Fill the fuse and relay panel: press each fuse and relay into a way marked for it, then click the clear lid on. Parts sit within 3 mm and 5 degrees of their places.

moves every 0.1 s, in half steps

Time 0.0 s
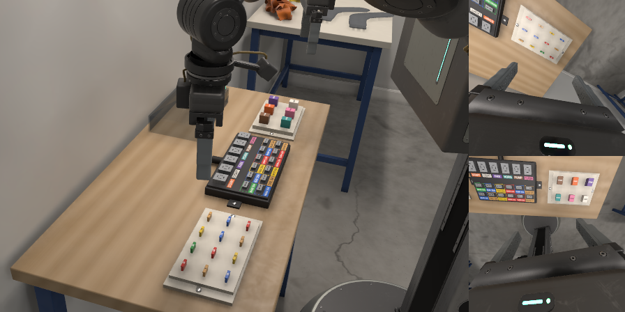C532 R549594523500600500500500600110e565495578 L495603408500600500500500400110e546520375

hold
B496500499
B489500496
B484500493
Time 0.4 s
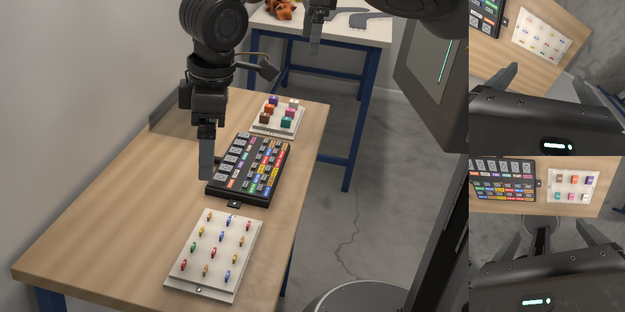C532 R551595523500600500501500600110e567495578 L496603409500600500499500400110e548520376

B488500494
hold
hold
hold
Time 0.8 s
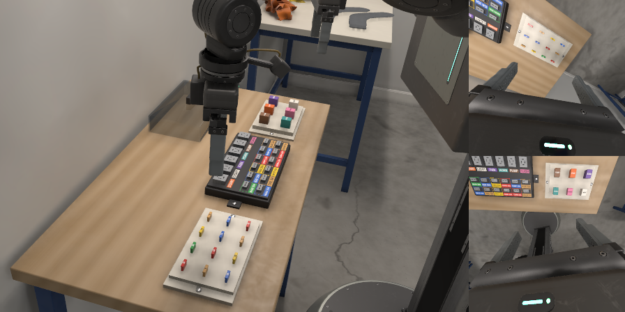C532 R555594524500600500502500600110e572495579 L499603410500600500498500400110e550519377

hold
hold
hold
hold
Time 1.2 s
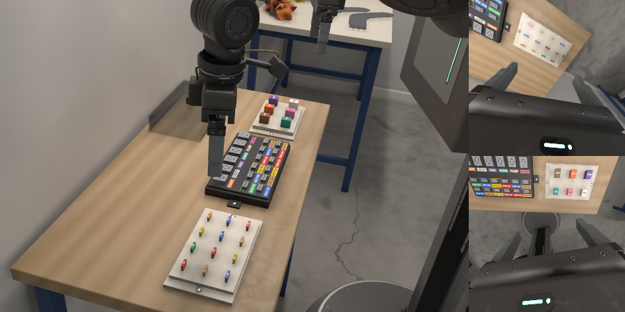C532 R555594524500600500502500600110e571495579 L499603410500600500498500400110e549519376

hold
hold
hold
R502498500500520500500 L502504500500506500486
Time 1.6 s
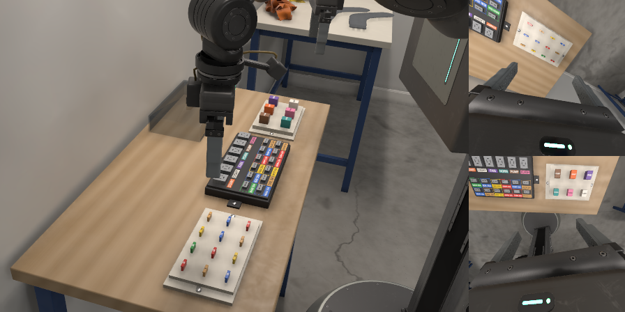C532 R554594524500600500503500600110e571495579 L499603410500600500498500400110e549520376

R502498500500542500500 L500510502500514500473
R500500500500564500500 L496520503500522500500
R498502500500580500500e506494497 L494526501500528500471
R500500500500596500500 L494532501500534500500
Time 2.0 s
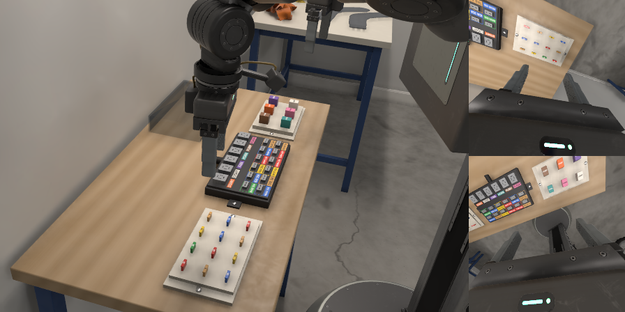C532 R554594524500600500548500587110e571495579 L498607410500600500482500402070e548521377

R502500500500608500500 L496534501500538500486
R502500500500614500500e504494497 L496536501500540500500
R500500502500614500500 L494534503500538500487
R500500500500612500500e507492495 L492536503500538500500e488524500
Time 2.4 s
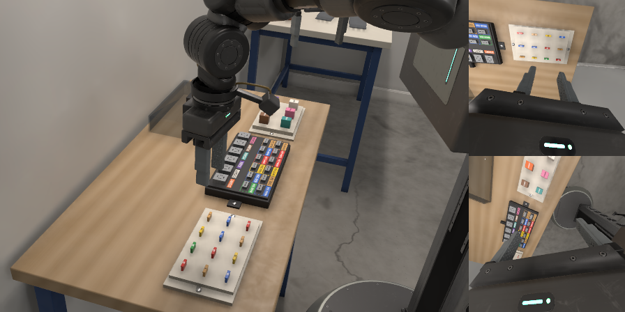C532 R554594524500600500597500526110e572494578 L497615411500600500455500411043e546524378

R500500500500612500500 L494536501500540502486e485536492
R500500500500612500500 L494534501500540502500e487532494
R500498500500616500500 L494534501500540500486
R500500500500614500500e506496497 L494536503500538500500
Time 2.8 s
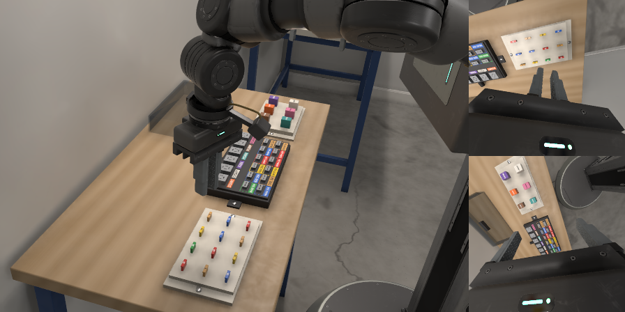C532 R554594524500600500586500449110e573493577 L496622411500600500432500427016e543530377

R500500500500614500500 L494536503500540500500e488532498
R500500500500614500500 L494536503500540500500
R500498500500614500500e491510509 L494536501500540500500
R500500500500616500500 L494536501500540500500
